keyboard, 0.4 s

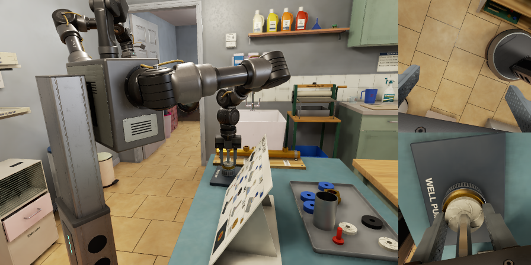R 116 413 976, 0 100 0, 99 0 -15, 45. L -364 28 1383, 20 98 -1, -4 0 -100, 110. Base. Camera 490, -1 27 96, 100 3 0

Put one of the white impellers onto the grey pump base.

R> z13
